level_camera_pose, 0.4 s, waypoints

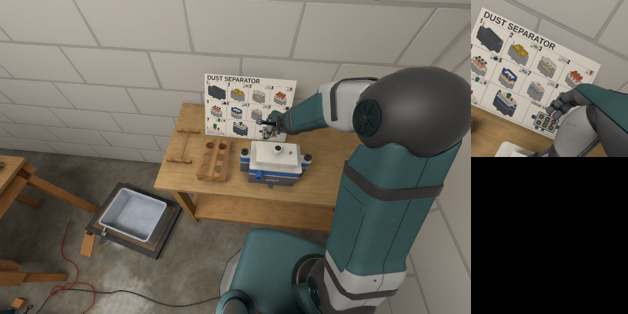R 128 623 514, -28 96 8, 28 0 96, 70, tips 15 5 124, 21 89 126, 4 89 125. Base. Head 21 58. Camera 826, 0 85 53, 100 0 0
R532656378472596508528500596070t500500500i500500500m500500500 B500500500 E500500

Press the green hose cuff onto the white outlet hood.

R562662401473595515548500588070
